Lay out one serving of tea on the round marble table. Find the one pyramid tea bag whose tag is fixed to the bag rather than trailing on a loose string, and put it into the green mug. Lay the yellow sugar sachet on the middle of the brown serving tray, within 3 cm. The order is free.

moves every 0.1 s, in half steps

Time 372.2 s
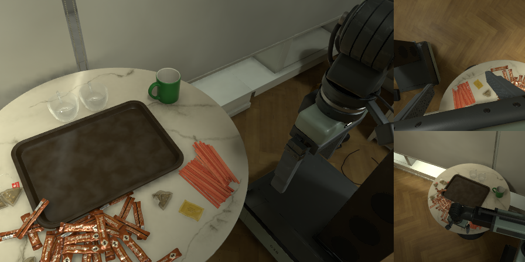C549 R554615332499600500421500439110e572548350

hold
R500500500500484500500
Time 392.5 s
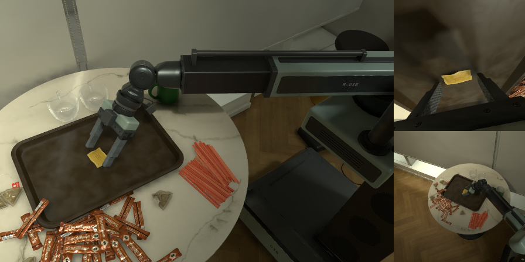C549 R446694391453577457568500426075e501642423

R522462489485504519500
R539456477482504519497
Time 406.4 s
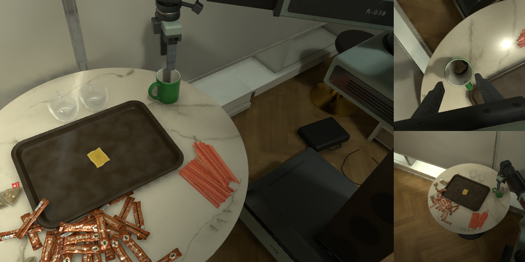C549 R490661460500600500532500405070e515594457

hold
hold
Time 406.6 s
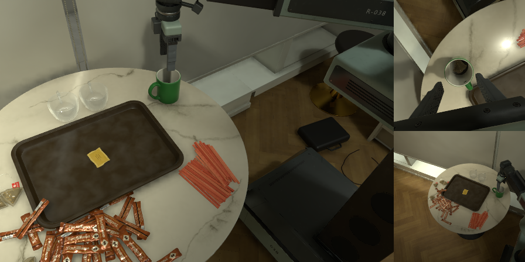C549 R490661460500600500532500405070e515594457

hold
hold
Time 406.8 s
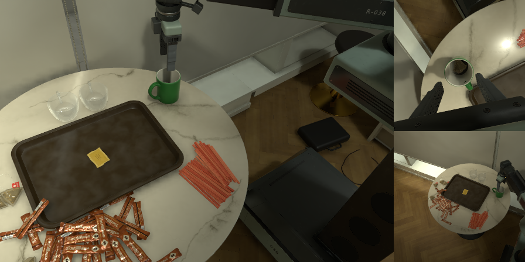C549 R490661460500600500532500405070e515594457

hold
hold
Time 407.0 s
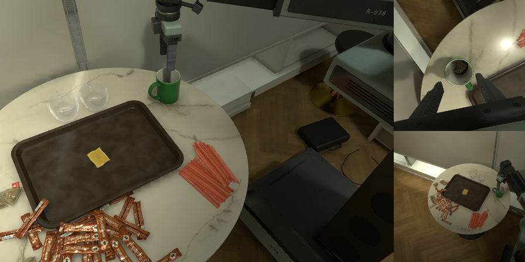C549 R490661460500600500532500405070e515594457

hold
hold
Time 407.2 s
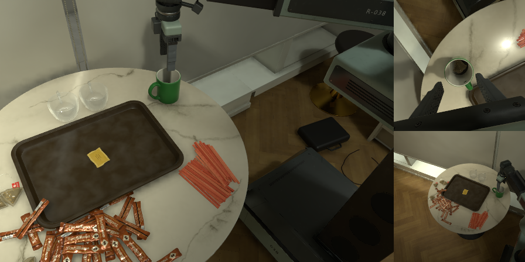C549 R490661460500600500532500405070e515594457

done
